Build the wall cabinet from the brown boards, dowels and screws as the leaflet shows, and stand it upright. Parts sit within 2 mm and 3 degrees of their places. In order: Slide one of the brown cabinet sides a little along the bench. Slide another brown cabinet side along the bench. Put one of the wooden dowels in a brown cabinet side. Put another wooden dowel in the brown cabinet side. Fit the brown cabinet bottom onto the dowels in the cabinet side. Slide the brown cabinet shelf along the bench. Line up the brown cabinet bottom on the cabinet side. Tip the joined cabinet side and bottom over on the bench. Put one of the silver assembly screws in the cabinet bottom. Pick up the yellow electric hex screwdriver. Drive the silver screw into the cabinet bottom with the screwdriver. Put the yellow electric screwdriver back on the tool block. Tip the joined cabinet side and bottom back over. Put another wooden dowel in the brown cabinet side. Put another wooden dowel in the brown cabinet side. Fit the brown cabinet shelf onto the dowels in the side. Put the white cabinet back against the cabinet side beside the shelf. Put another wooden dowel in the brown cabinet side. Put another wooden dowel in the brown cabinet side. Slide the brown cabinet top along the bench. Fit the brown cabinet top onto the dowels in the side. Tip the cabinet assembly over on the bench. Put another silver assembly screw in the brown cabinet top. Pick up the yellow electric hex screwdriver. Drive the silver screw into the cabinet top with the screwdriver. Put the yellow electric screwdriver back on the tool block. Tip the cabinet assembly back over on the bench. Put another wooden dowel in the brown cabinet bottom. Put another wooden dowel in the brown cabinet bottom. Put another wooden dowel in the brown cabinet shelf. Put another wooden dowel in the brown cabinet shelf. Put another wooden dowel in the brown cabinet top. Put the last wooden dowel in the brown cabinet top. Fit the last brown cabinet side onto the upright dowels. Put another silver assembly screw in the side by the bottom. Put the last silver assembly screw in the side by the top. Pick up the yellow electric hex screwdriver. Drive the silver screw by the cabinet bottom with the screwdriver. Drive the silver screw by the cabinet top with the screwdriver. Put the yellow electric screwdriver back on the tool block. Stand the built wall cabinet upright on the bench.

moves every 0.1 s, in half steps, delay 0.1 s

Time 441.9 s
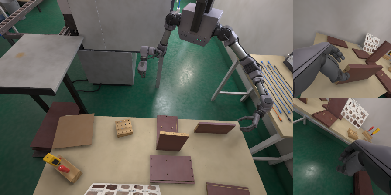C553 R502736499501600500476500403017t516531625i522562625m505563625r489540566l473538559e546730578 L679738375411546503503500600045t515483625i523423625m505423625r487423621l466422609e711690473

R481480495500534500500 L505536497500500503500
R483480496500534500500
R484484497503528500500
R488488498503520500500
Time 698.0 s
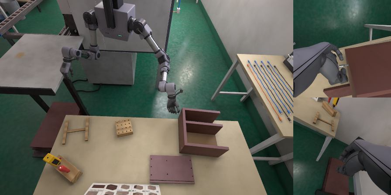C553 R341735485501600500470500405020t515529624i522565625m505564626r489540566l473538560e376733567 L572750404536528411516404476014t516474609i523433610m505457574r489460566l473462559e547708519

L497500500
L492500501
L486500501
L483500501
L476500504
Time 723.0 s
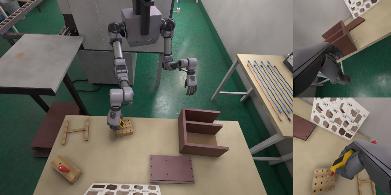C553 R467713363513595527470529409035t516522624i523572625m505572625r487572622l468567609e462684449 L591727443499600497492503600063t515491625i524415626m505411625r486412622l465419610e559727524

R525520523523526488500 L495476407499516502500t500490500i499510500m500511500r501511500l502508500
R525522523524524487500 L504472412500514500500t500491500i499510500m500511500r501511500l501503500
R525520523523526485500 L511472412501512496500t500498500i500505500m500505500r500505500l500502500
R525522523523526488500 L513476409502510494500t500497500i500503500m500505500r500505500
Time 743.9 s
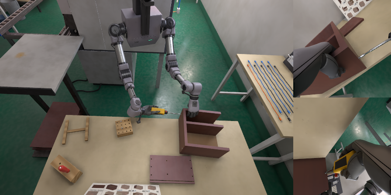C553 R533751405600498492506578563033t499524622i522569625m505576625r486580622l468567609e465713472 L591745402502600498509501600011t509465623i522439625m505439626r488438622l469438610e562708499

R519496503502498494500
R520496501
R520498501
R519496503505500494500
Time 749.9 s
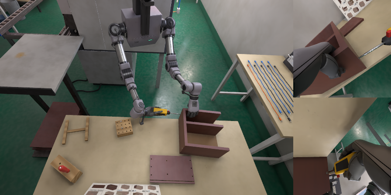C553 R539752404600498495505579561030t490524619i522563623m505575624r486580621l468567609e469708468 L591745402502600498509501600011t509465623i522439625m505439626r488438622l469438610e562708499

hold
R520492507
hold
R520490507
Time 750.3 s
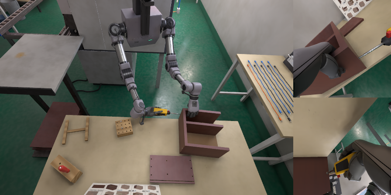C553 R539752404600498495505579560029t489524619i522562623m505575625r486580621l468567609e469708468 L591745402502600498509501600011t509465623i522439625m505439626r488438622l469438610e562708499

R522490508
hold
hold
R520492507
hold
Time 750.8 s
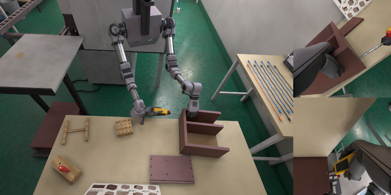C553 R539752404600498495505579561029t489524619i522562623m505575625r486580621l468567609e469707468 L591745402502600498509501600011t509465623i522439625m505439626r488438622l469438610e562708499

R520490507
hold
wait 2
R515494507 L483522511
R509496508 L487522513
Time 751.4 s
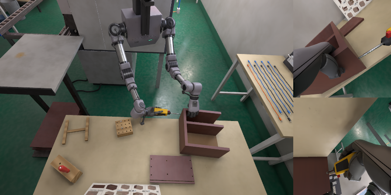C553 R540752404600498495505579561029t489524619i522562623m505575625r486580621l468567609e469707468 L592745402502600498509501600011t509465623i522439625m505439626r488438622l469438610e562708499

R502498507 L493522512
R498500506 L495520512
R498498506504500495500
R498496506495500496500
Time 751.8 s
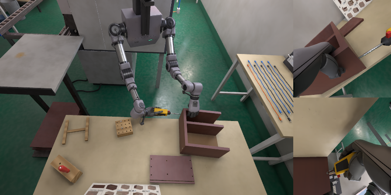C553 R540752403600497494506580560029t490524619i522562623m505575625r486579621l468567609e469708468 L592745402501600499510501600011t510465623i522439625m505439626r488438622l469438610e563708499

R498494506490500497500
R499496504487500497500
R497496503484498497500
R497496503484498497500t526554472i498475489 L494520513
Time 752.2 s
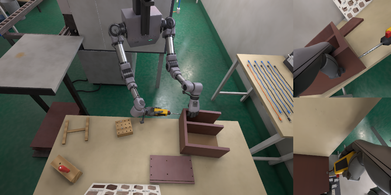C553 R539751403600497495505587549031t495524620i522565624m505575625r486579621l468567609e469712473 L592745402501600498510501600011t510465623i522439625m505438626r488438622l469438610e563708499

R497496503486500498500
R499498504488500498500t522554472r501493499
R496498505
R493500505
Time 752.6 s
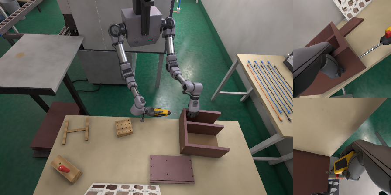C553 R539751403600498495504591541031t494524620i522566624m505576625r486579621l468567609e469714475 L592745402501600498510501599011t510465623i522439625m505438626r488438622l469438610e563708499

R489500507t522553473
R486500507 Lt514449463l501506499
R484500507 L495514512
R479504506t524551474m500476492 L496510507
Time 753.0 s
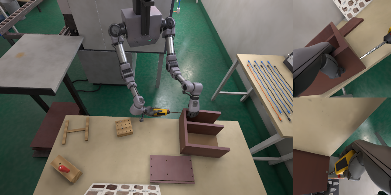C553 R537750403600497495505591541030t491526619i522565624m505576626r486580621l468567609e468715476 L592745402501600499510501600011t509464623i522439625m505438626r488438622l469438610e563708499

R472504508 L498504506
R469502506 L497498503t511458476i498524489m500515494r501507497l501505499
R472500505 Lt503484495i499509497m500505498r500502499l500501500
R482498503 L497498503t499500500i500499500m500500499r500499500l500499500
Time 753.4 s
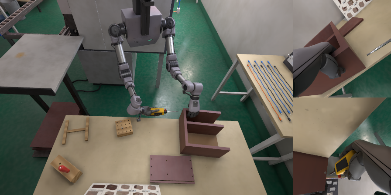C553 R532751404600497495505591541029t490526619i522564624m505576626r486580621l468567609e464717477 L592745402500600500510500600012t509465623i522438625m505438626r488438622l469438610e563707498

R490500502 Lt500500499m500499500
Lt500500499r500499500l500499500
Lt500500499i500500499m500500499l500499500
R500500500 Lt500502500i500498499m500498499r500498500l499497500
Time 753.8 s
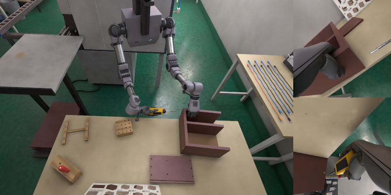C553 R530751404600497495505591541029t490526619i522564624m505576626r486580621l468567609e463717477 L592745402500600500510500600016t509467623i522436625m505436626r488436622l468436610e563707498

Rt525550476r501491499 Lt502508501i501494500m500494499r499494499l499496499
Lt504511501i501490500m500491499r499491499l498492499
Lt504510501i501491500m500492500l498492499
Lt503505501i500496500m500497500r500497500l499495500
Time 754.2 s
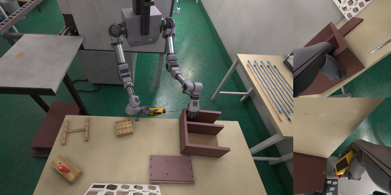C553 R530751405600496495505591541029t490526619i522564624m505576626r486580621l468567609e463717477 L591745402500600500510500600035t512477624i523426625m505427625r487427621l467428609e563707498

Li500501500m500501500
Lt502500500r500501500
R500498497 Lt501500500i500502500
R502498494
hold
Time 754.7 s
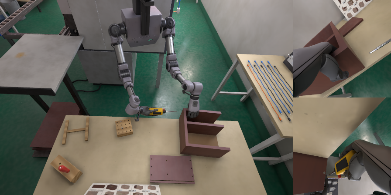C553 R530751404600497495505591541029t490526619i522564624m505576626r486580621l468567609e463717477 L591745402500600500509500600036t515479624i523428625m505428625r487427621l466426609e563707498

R501498498
R500498500
hold
R498494493500498503500 L500494500
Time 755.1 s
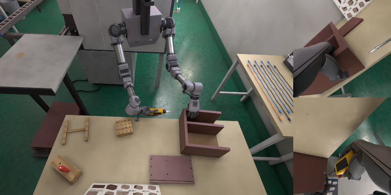C553 R530751404600497495505591541029t490526619i522564624m505576626r486580621l468567609e463717476 L591745402500600500509500600036t515479624i523428625m505428625r487427621l466426609e563707498

R494478476497492510500 L501478498
R491462461495484519500 L500462497
R490454453492482522500 L501446496
R490454453492482522500 L500438497
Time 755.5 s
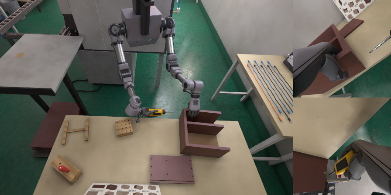C553 R528745397600508505491592538029t490526619i522564624m505576626r486580621l468567609e466708467 L591737402500600500510500600036t515479624i523428625m505428625r487427621l466426609e563706497

R490458455495482522500 L500436500
R492462462496484520500 L502438504500500503500
R495476478 L510438513501500511500
R500492494499498504500 L518448525503500518500
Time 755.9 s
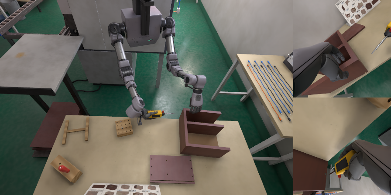C553 R526738390597521515475591533029t490526619i522564624m505576626r486580621l468567609e470691456 L592724403497600500509501600036t515479624i523428625m505428625r487427621l466426609e565703495

L518462531503500521500
L513474524503500518500
hold
L502496501
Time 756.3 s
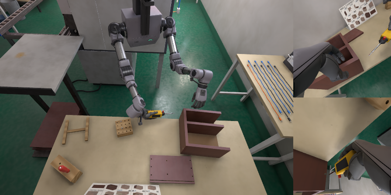C553 R527738390596522515475591532029t490526619i522564624m505576626r486580621l468567609e470691456 L595718408485599502509500600036t515479624i523428625m505428625r487427621l466426609e572702496

hold
hold
hold
hold
L501502498
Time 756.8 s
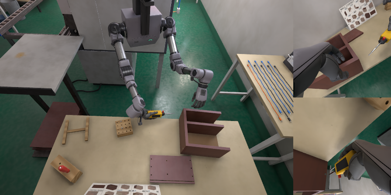C553 R526738390597522515475591532029t490526619i522564624m505576626r486580621l468567609e470692456 L594718408485599502509500600036t515479624i523428625m505428625r487427621l466426609e572702496

Ri498474488r502491499
L501500498
hold
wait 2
B504498498
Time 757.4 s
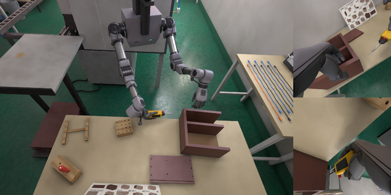C553 R526738390597522515475591532029t490526619i522564624m505576626r486580621l468567609e470692456 L595718408485599502509500600036t515479624i523428625m505428625r487427621l466426609e572702496

B512492495
L498498496499500502500 B521485491
Rt524549477r502491499 B531478487
B539472483
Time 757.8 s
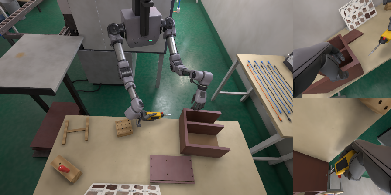C553 R521738383597522513475591533029t490526619i522564624m505576626r486580621l468567609e465692447 L590718399485599502511500599036t515479624i523428625m505428625r487427621l466426609e568702485

B546467481
B550465479
B552463478
B552462477
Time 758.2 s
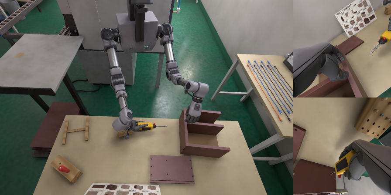C553 R503738358597522507477591534029t490526619i522564624m505576626r486580621l468567609e450692425 L572718370485599503517500599036t515479624i523428625m505428625r487427621l466426609e555702456

B551463478
B547467480
B541471483
B533477486
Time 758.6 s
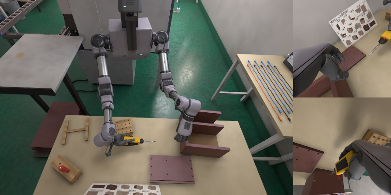C553 R482738332598522501479591536029t490526619i522564624m505576626r486580621l468567609e434691404 L552718340485599503523500597036t515479624i523428625m505428625r487427621l466426609e541702428

B524483489
B514490493
hold
hold
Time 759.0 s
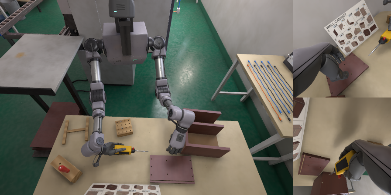C553 R472738322598522498480591536029t490526619i522564624m505576626r486580621l468567609e428691397 L542718328485599504526500597036t515479624i523428625m505428625r487427621l466426609e536702419

R482492500496496507500 B500500500
R458480491494492516500
R435468482491490524500
R428464484488486527500
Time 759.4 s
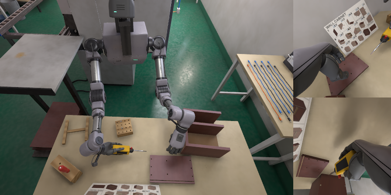C553 R467735322596529501472590533029t490526619i522564624m505576626r486580621l468567609e427690396 L543718328485599504526500597036t515479624i523428625m505428625r487427621l466426609e536702419

R427466488488486529500
R425464487488486529500
R426464485488486529500
R426464485488484529500
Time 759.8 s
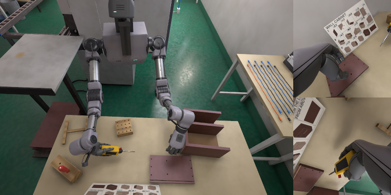C553 R450729319587549507451585521029t490526619i522564624m505576626r486580621l468567609e425686393 L543718328485599504526500597036t515479624i523428625m505428625r487427621l466426609e536702419

R425466487488484529500
R425466487488486529500
R425466487488486529500
R428466486488486529500
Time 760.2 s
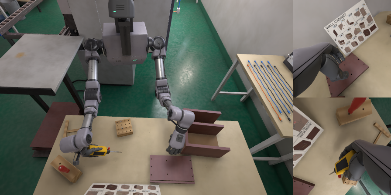C553 R434722316573567511432573507029t490526619i522564624m505576626r486580621l468567609e422681391 L543718328485599504526500597036t515479624i523428625m505428625r487427621l466426609e536702419

R428466486488486529500
R428466486488486529500
R427466488488486529500
R427466488488486529500
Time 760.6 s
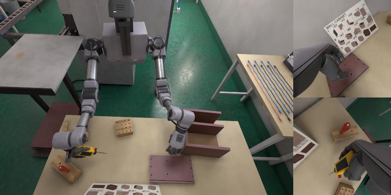C553 R417716314555582511418556493029t490526619i522564624m505576626r486580621l468567609e420679390 L543718328485599504526500597036t515479624i523428625m505428625r487427621l466426609e536702419

R429468488488486529500
R428466486487484531500
R429468488487486528500
R428468489487486528500
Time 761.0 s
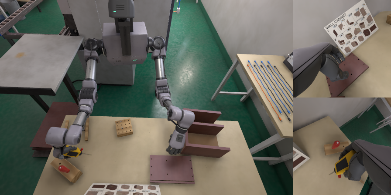C553 R401709311535593508409536479029t490526619i522564624m505576626r486580621l468567609e417680390 L543718328485599504526500597036t515479624i523428625m505428625r487427621l466426609e536702419

R428468489488486529500
R427468488487486531500
R429468488487486528500
R431472489487486528500
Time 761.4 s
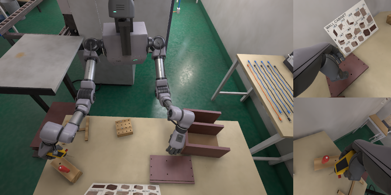C553 R384703309513599502407513467029t490526619i522564624m505576626r486580621l468567609e412683391 L543718328485599504526500597036t515479624i523428625m505428625r487427621l466426609e536702419

R445494491491490524500
R461518493494492516500t523549477i498474487m500476491r502491499
R481530497496496507500
R493528499
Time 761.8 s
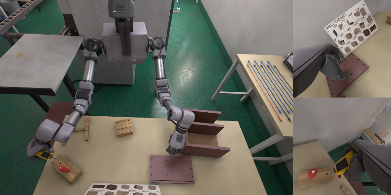C553 R373704307499600497409498460029t490526619i522564624m505575626r486580621l468567609e409687394 L543718328485599504526500597036t515479624i523428625m505428625r487427621l466426609e536702419

R500514500
Rr502491499
Rr502491499
R498498499r502491499
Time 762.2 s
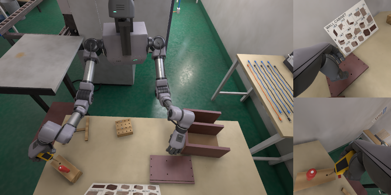C553 R373707307499600496408497460029t490526619i522564624m505575626r486580621l468567609e409689394 L543718328485599504526500597036t515479624i523428625m505428625r487427621l466426609e536702419

Rr502491499
Rr502491499
Rr502491499
Rt523549478r502491499
R501498498r502491499
R501504498502500501500r502491499
R503512497r502491499
R502520494502500504500t523550477r502491499
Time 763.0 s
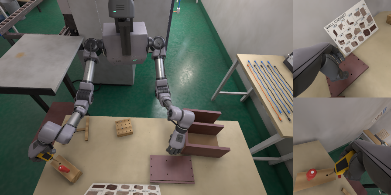C553 R373708307498600496408497460029t489525619i522563624m505575626r486580621l468567609e409689394 L543718328485599504526500597036t515479624i523428625m505428625r487427621l466426609e536702419

R502522494r502491499
R504522495500500503500r502491499
R503520497500500503500r502491499
R501518498r502491499
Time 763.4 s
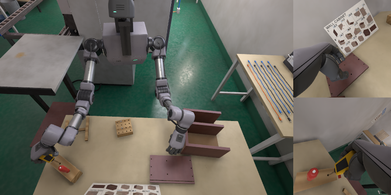C553 R374713306496600497409495460029t489525619i522563624m505575626r486580621l468567609e410690395 L543718328485599504526500597036t515479624i523428625m505428625r487427621l466426609e536702419

R498516499r502491499
R498516499r502491499
R500514500r502491499
R500510500r502491499
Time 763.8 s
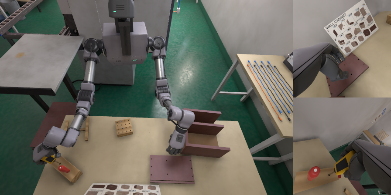C553 R374717306496600497409495460029t489525619i522563624m505575626r486580621l468567609e410691396 L543718328485599504526500597036t515479624i523428625m505428625r487427621l466426609e536702419

R500506500r502491499
R498502499r502491499
Rr502491499
Rr502491499
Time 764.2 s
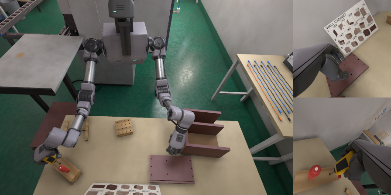C553 R374718306496600497409495460029t489525619i522563624m505575626r486580622l468567609e410691396 L543718328485599504526500597036t515479624i523428625m505428625r487427621l466426609e536702419

Rr502491499
R500500500r502491499
R500508500r502491499
R500518500r502491499
R500528500r502491499
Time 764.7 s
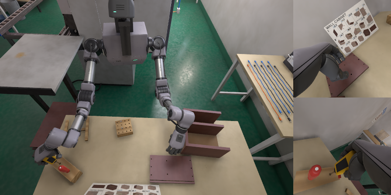C553 R374720306496600497409495460029t489525619i522563624m505575626r486580622l468567609e410692396 L543718328485599504526500597036t515479624i523428625m505428625r487427621l466426609e536702419

R500532500r502491499
R500530500r502491499
R501526498r502491499
R501520498r502491499
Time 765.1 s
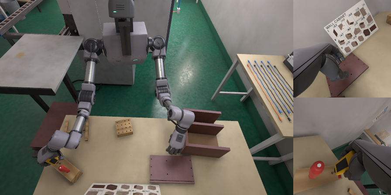C553 R374727306495600497409495460029t489525619i522563624m505575626r486580622l468567609e410694397 L543718328485599504526500597036t515479624i523428625m505428625r487427621l466426609e536702419

R500514500r502491499
R500510500r502491499
R498506499r502491499
R500502497r502491499
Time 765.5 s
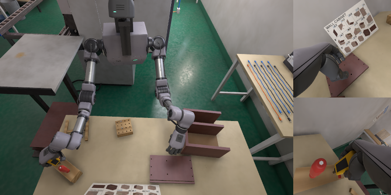C553 R374730306495600497409495460029t489525619i522563624m505575626r486580622l468567609e410695398 L543718328485599504526500597036t515479624i523428625m505428625r487427621l466426609e536702419

Rr502491499
R500498500t524550478r502491499
Rr502491499
Rr502491499
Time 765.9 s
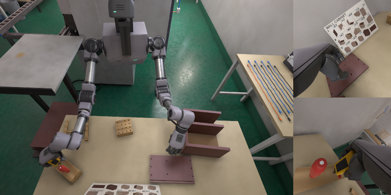C553 R374730306495600497409495460029t489525619i522563624m505575626r486580622l468567609e410695398 L543718328485599504526500597036t515479624i523428625m505428625r487427621l466426609e536702419

Rt518540487i498480491m500482494r502493499
Rt506515498i499493497m500494498r501498500
Rt500500499i500501500m500501500r500501500
Rt501500500l500501500
Rt501500500i500501500m500501500r500501500l500502500
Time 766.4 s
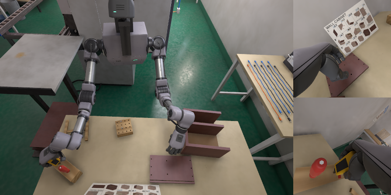C553 R374730306496600497409495460033t489522619i522565624m505577626r486581622l468567609e410695398 L543718328485599504526500597036t515479624i523428625m505428625r487427621l466426609e536702419

Ri500501500m500501500r500501500
R500500500t505499501i500504500m500503500r500503500l499504500
Rt513494503i501509501m500506500r499506500l498507500
Rt516491503i501513501m500508499r499509500l498510500
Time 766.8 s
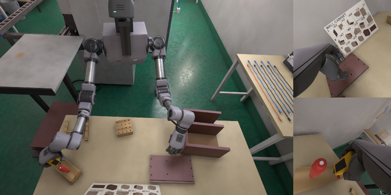C553 R374730306495600497409495460040t495519620i523570624m505580626r486584622l467572609e410695398 L543718328485599504526500597036t515479624i523428625m505428625r487427621l466426609e536702419

Rt520489503i501513501m500509499r499510500l498508500
Rt513491503i501511501m500509500r499510500l499507500
Rt507495501m500505500r500505500
Rt502499501m500501500
